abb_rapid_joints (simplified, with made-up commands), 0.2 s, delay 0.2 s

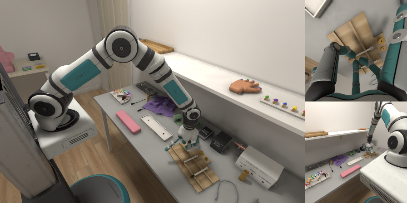R joints 38 47 93 0 35 61, 534 -362 93, 7 -5 -100, -15 -99 4, 14, tips 0 -15 132, 112 -37 129, 9 12 133, -9 12 133, -112 -37 129. Torso joints 749. Base. Camera 17 -599 745, 58 59 -57, 73 -68 4
MoveAbsJ [37.5,46.9,93.2,0.4,34.9,60.7], v10, fine, tool0;
g_MoveTo 14.3;
Set_thumb [0.0,-15.1,132.3];
Set_index [112.5,-36.5,129.4];
Set_middle [9.1,12.2,133.1];
Set_ring [-9.1,12.0,132.8];
Set_little [-112.4,-36.7,129.4];
Set_torso [749.4];
Set_base [0.0,0.0,0.0];

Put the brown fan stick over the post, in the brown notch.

MoveAbsJ [41.2,57.8,79.5,0.1,42.7,63.8], v300, fine, tool0;
g_MoveTo 14.8;
Set_thumb [0.0,-15.2,132.3];
Set_index [112.5,-36.6,129.3];
Set_middle [9.6,12.9,133.2];
Set_ring [-9.2,12.0,132.8];
Set_little [-112.5,-36.9,129.3];
Set_base [-0.1,-0.2,0.0];
